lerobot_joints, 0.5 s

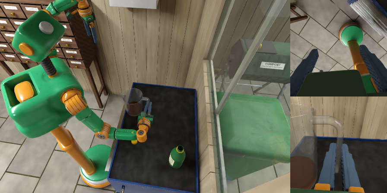R joints 10 15 42 79 -94 88 -82, 436 -237 108, 72 68 -14, 68 -73 -3, 9. L joints 159 21 -139 64 -31 109 -156, 337 181 388, 0 0 -100, 0 -100 0, 80. Torso joints 945. Camera 64 -731 976, 35 50 -79, 81 -59 -1
{"right_j1.pos": 10.0, "right_j2.pos": 14.5, "right_j3.pos": 41.9, "right_j4.pos": 79.0, "right_j5.pos": -94.2, "right_j6.pos": 87.6, "right_j7.pos": -81.7, "right_grip.pos": 11, "left_j1.pos": 158.9, "left_j2.pos": 21.2, "left_j3.pos": -139.3, "left_j4.pos": 64.2, "left_j5.pos": -31.3, "left_j6.pos": 109.3, "left_j7.pos": -155.6, "left_grip.pos": 100, "t1.pos": 945.3}

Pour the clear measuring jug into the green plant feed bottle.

{"right_j1.pos": 9.8, "right_j2.pos": 17.4, "right_j3.pos": 49.0, "right_j4.pos": 91.4, "right_j5.pos": -95.9, "right_j6.pos": 86.9, "right_j7.pos": -65.5, "right_grip.pos": 1, "left_j1.pos": 159.0, "left_j2.pos": 21.2, "left_j3.pos": -139.3, "left_j4.pos": 64.2, "left_j5.pos": -31.3, "left_j6.pos": 109.4, "left_j7.pos": -155.6, "left_grip.pos": 100, "t1.pos": 945.0}
